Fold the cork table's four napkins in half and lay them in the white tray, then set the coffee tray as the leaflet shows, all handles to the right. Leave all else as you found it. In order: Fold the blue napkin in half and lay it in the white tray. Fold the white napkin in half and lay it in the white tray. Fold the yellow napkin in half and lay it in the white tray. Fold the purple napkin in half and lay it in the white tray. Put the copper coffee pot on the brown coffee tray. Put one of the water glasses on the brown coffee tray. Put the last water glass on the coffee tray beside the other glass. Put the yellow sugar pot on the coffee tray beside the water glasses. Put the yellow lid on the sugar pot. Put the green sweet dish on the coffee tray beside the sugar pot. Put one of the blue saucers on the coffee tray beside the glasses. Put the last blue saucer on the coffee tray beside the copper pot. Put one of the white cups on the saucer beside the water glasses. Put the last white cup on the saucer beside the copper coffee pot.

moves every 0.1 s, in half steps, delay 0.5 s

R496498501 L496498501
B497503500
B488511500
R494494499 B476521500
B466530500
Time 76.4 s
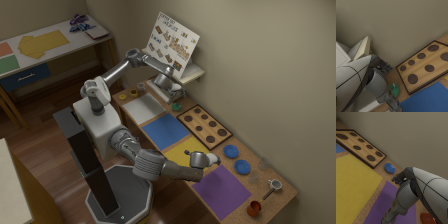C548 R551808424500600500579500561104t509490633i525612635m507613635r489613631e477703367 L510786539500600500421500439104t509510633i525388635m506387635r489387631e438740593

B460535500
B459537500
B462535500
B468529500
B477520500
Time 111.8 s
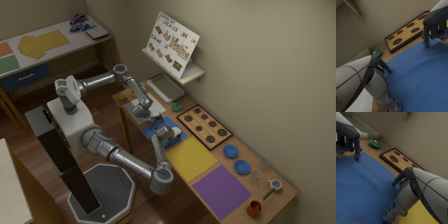C548 R504838496495600506571499571057t510499635i516598637m507547575r489544567e487775387 L475838528505600496424501435063t509505633i516400636m507453579r489457571e410768587

R498502500i500500499m500500502r500500502 Lt500496501m500500501r500500501
Rm500499504r500500503 Lm500500502r500501502
Rt500502500m500499504r500499504 Li501500500m500500503r500501502
Rt500503500i500499500m500500503 Lt500497500r500500502
Rm500500503r500499503 Lm500500502r500500502
hold
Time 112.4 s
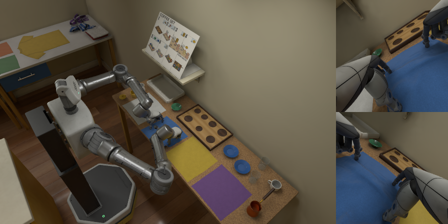C548 R504838496495600506571499571056t510501634i516597636m507548571r489545563e487775387 L475838528505600496424501435062t510504634i516401636m507453574r489455566e410768587

R498496500 L498502502m500500501
R498490500m500500501r500500501 L500498502m500500501r500500501
R496478499 L498494500
R493468497500502498500t500499500i500503500m500500503r500500502 L496488499t500497501i499500500
R484470491500508498500t500496500i500507500r500500502 L493484497500504500500
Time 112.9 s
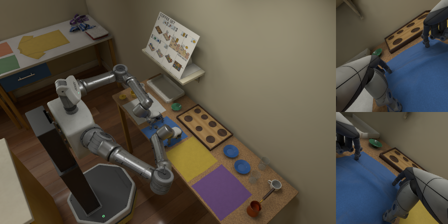C548 R504838496495600506571500571055t510500634i516597635m507547577r489544568e487775387 L475838528505600496424501435062t510504633i516400635m507453577r489456569e410768587

R474482483498516500500t499495500i500507500 L491486496498508500500t500501500i500495500m500500502r500500501
R474500483498516500500 L491496496498508500500t500501500
R482518489498510500500 L491504498498508500500i500497500
R491524494498506500500 L494508499
R495518497 L498506498
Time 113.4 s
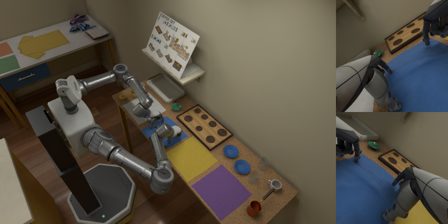C548 R504833496496600506572499570054t511502634i516598635m507547580r489543570e487773386 L475836528505600496423501436059t510501634i516400635m507453578r489456570e410767587

R496510499500500500500 L498504498
hold
hold
hold
R498500500 L498500500
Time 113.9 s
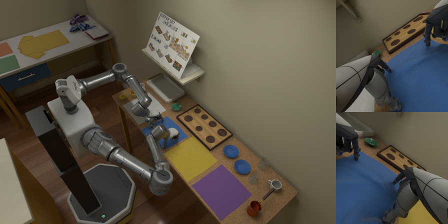C548 R500836492496600505579500562062t510498634i516604635m507547581r489543571e486775385 L473837527504600494420500440062t510502634i516396636m507453580r489456571e409766589

R498502500 L498504500
R498504500 L498506498
R496506501 L498506498
R496506501 L498508500
R498504500
R498506500
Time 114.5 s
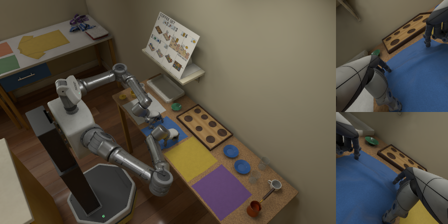C548 R500837492496600505579500562062t510498634i516604635m507547581r489543571e486776385 L474837527504600494420500440062t510502634i516396636m507453580r489456571e409767589

Lt500499499
hold
L498506500
Li501501500
Rt500501500
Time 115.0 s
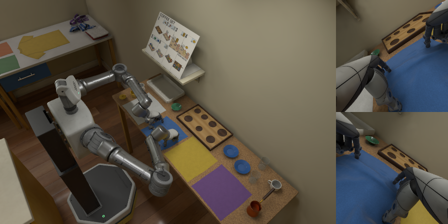C548 R499838492496600505579500562062t510498634i516604635m507547581r489543571e486777385 L474838527504600494420500440062t510502634i516396635m507453580r489456571e409767589

R498504500 Lt500499501
L498504500
Lt500498501
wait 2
Rt501504500i500496500 Lt500496500i500505500
Rt501507500i500492500 L498506498t501493500i500509500
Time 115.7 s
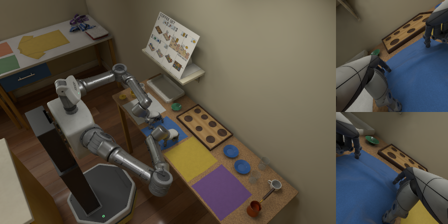C548 R499838492496600505579500562062t510497634i516604635m507547581r489543571e486777385 L474838527504600494420500440063t510503633i516395635m507453580r489456571e409767588

Rt502511500i500489500 Lt502490500i500512500
R498506500t502514501i500486501 Lt502486501i500504501
R498506500t500501501i500485501 L498506500t500494501i500508501
Rt500505501i500495501 Lt501487501i501515501m500500497r500500498
Rt501512501i501490501m500500498r500500498 Lt501481500i502522500r500500497
Rt501519500i502484500m500500496r500500497 Lt501479500i502522500m500500496r500500497
Rt501521500i502482500r500500497 Lt501480499i501519499m500500497r500500497
Rt501519499m500500496r500500497 Lt501481498i501518498m500500497r500500497
R498508500t501519498i501484498m500500497r500500497 Lt501481498i501516498m500500497r500500497
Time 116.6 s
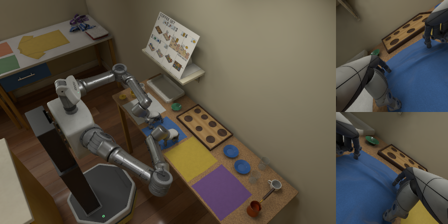C548 R499838493496600505579500562054t511501634i515596635m507547581r489543571e486777385 L473838526504600494420500440057t510499634i516400635m507453580r489456571e409767588

Rt501518497i501483497m500500497r500500497 Lt501481498i501513498m500500497r500499497
Rt501516498i501482497m500500497r500500497 Lt502480498i501508499m500500497r500499497
R498506500t501516498i501489498m500500497r500501497 Lt501480497i500506499m500500497r500499497
Rt501514498m500500497r500501497 Lt501486498i500502500m500500497
Rt501510499i500500501m500500497 Lt500491499i499499501m500499497r500499498
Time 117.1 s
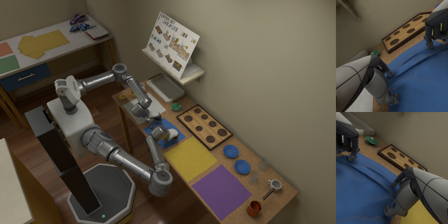C548 R499838492496600505579500562035t513515634i517586636m507547575r489544567e486777385 L473838526504600494420500440031t513485634i517424634m507453574r489456566e409767588

Rt500505500i499502502m500501497r500501498 Lt500494500i499497502
Rt500504500i499503501m500501499r499502499 Lt500495500i499496501m500499501r500499501
Rt500504500i499502501m500501501r500501501 Lm500500503r500500502
Rm500500503r500499503 Lt500496500i499497501m500501504r500501504
Rt500503500i499502501m500499504r500499504 Lm500501504r500502504
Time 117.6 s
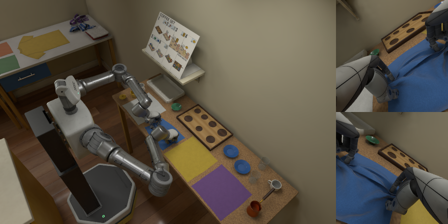C548 R499838492495600505579501562013t515527633i518565633m507547570r489545562e486777385 L473838526503600494420499441015t515475633i518435633m507453569r489455561e409768588

Rm500499505r500499504 Lt500497500i499498501m500500504r500501504
Rm500499503r500499503 Lm500500502r500501503
Rt499498501i499507502m500500502r500499502 Lt499501501i499492502m500500502
R500506502500500500500t497484502i499521503m500500502r500499503 L499508504500500500500t497515501i499477503m500500502r500501503
Rt496475501i499536501m499501505r500499504 Lt496524500i499467502r500500504
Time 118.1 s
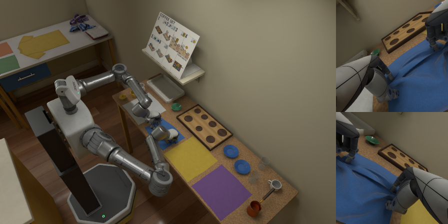C548 R499838492495600505578501562015t515526634i517568635m507548571r489545563e486777385 L473838526503600494420499440017t514475634i517432634m507453572r489455564e409767588

Rt495470499i499535500m499501505r500500504 Lt496528499i499461500m499500502r500500503
Rt496476497i500535497m500500502 L501510504t497520498i500458497m499500502
Rt498490498i501529494m500500502 Lt498509499i500460493m500500504
Rt500498499i502523493m500500501 Li501472492
R498504500i501514495 Lt500499500i501485494m500500502
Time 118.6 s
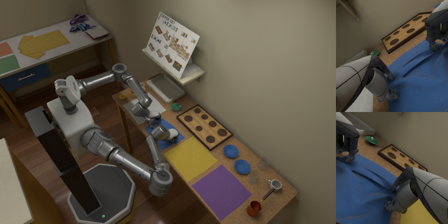C548 R499837492495600505578501562024t513520636i517574636m507546576r489543568e486776385 L473837526503600493419499441025t513482635i517429636m507453576r489457569e409767589

Ri500500501 Li500499500
R495502497500500500500t501504501i499490504 L494504499t500491502i499515506m500500499
R498504498i499491503 Lt500484503i499522507m500500497r500500497
R498506500t500509502i499490503m500500499r500500499 L498506500t501479503i500525507m500500496
Rt501514503i500488504m500500497r500500497 Lt500481502r500500497
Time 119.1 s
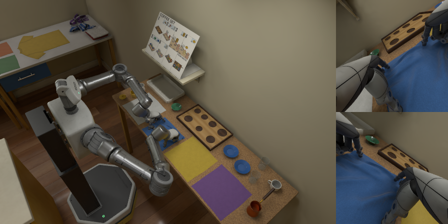C548 R500838493495600505579501562077t509490633i517620631m507547580r489544571e486777385 L474838527503600493420499441078t509509633i517378630m507453580r489456571e409768589

Rt501518502i500485504m500500496 Lt500486501i500513503m500500497r500500497
Rt501514502i500489503r500500497 L496510501t499491501i500509502m500500497r500500497
Rt500511501i500491502m500500497r500500497 Lt499493500i500506501m500500497r500500497
Rt500508501i500494502m500500497r500500497 L498508500t499496500i500504501m500500497r500499497
R498508500t500506501i500496501m500500497r500500497 Lt499497500i500502500m500500497r500499497
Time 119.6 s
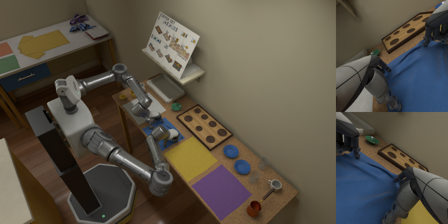C548 R499838493495600505579501562071t509493633i516612634m507547580r489544571e486777385 L474838527504600494420499440061t510500635i516394636m507453577r489456568e409767589

Rt500504500i500498500m500500497r500501497 Lt499499500i500499500m500500497
Rt500503500i500498500 L496508501t499501500i500498500m500499498r500499499
Rt500503500m500500501r500501501 Li500497499m500499501r500499501
Ri500497501m500500502r500500503 Lt499503499i500497499m500500503r500500503
Rm500500503 Li500496499m500501504r500501504
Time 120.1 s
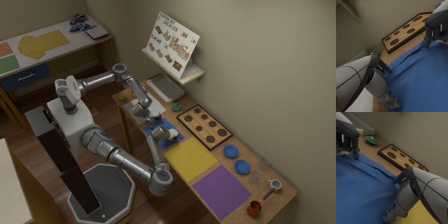C548 R500838493495600505579501562063t510498634i516608636m507547574r489544566e486777385 L474838527504600494420500441058t510499635i516397637m507453572r489456563e409767589

R496498499i500498501m500500503r500499503 L496500501t499504499i500495499m500501504r500501504
R496488499m500500503 L496488501i500496499m500500504r500501503
R498478500t500501500m500500503r500499502 L498476500t499505499i500497499m500500506r500501505
R498470498t499494500i499500500m500500504r500500504 L498470498t499504500
R496476499i500501500 L496478499
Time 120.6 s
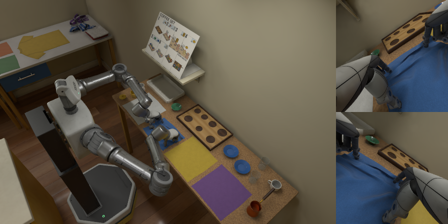C548 R499838493495600505579501562064t510498634i516609635m507547574r489545566e486777386 L474838527504600494420500441058t510499635i516397637m507452572r489455564e409767589

R496488501r500500502 Lt500501500
hold
hold
L498498500
hold
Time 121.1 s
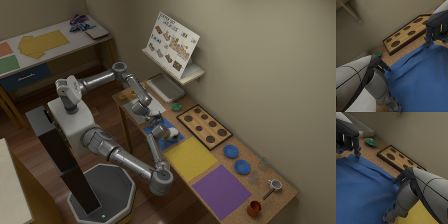C548 R499834492495600505579501562065t510496634i516608636m507547579r489544570e486774385 L474833526504600494420499441067t509506634i516392635m507453580r489457571e409765589

Rt500501500 Lt500498500i500503500
R498498500t501505500i500498500 L498498502t501494500i500506500
Rt501508500i499494500 Lt501491500i500509500
R500496502t502509500i500493499 L498498502t502490500i500509500
Rt502509500 L498498502t502490500i500510500
Rt501510500i500499498 L500498502t502490500i500510500
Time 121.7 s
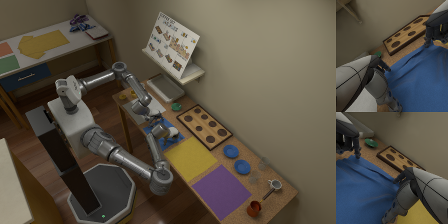C548 R499833492495600505579501562067t509494634i517607636m507547580r489544571e486773385 L474833526503600494420499441067t509506634i516392635m507453580r489457571e409764589

R498498502t502510500i500497499 L500498502500500502500t502490500i500510500
Rt502509500i500493500 Lt502490500i500510500
Rt502509500i500490500 L498498502t502490500i500511500
R498496500t502509500i500490500 L498498502t501492500i500511500
R500496502t501508500i500489500 L498498502t501493500i500511500
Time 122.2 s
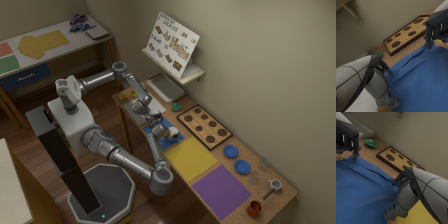C548 R500833493495600505579501562049t511507634i516598636m507547580r489544571e486773385 L474833527503600494420499441046t512492634i516407636m507453580r489457571e409764589

Rt501507500i500489500 L498498502t501493501i500506500
Rt501507500i500489500 L500498502t501491501i500506500
R498498502t501503500i500494500 L500498502t500501500
Rt501503500i500494500 L498498502498500500500t500496498i501510498m500500499r500500499
R498496500498500502500t500501499i500497499 L498498502t501496500i500502500m500500501r500500501
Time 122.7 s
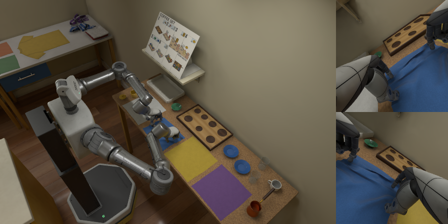C548 R500833493495600505579501562028t514522634i516586636m507547580r489544571e487773385 L474832527502600494420498441022t514477634i516424636m507453580r489457571e409763589

R500496500t500506498i500493498m500500498r500500498 L498498502t500496499i500502499m500500501r500500501
R500496502t500501500i499498500m500500501r500499500 L498498502t500494499i500504499m500500498r500500499
Ri500499500m500500501r500500501 L498496502t500499500i500498500m500499500r500500499
Rt500503499i501496499m500500499r500500499 L500496502t500500501
R498498502t500500501i500501500m500500501r500501500 L501498504m500500501r500500501
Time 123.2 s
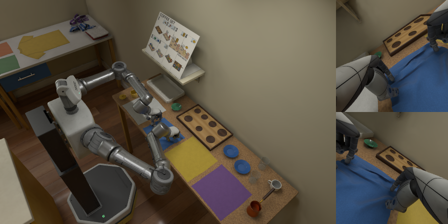C548 R500833493495600504579502562015t515529634i517573636m507547580r489544571e487773386 L475832528502600493420498441010t515470634i517435635m507453579r489457571e409764589

Rt500501500i500499500m500500501
R500496502t500504499i500496499m500500499r500500499 L498498502
Rt500499500i499501500m500501500r500500501
Ri499503501 L498498502
Rm500500501r500500501
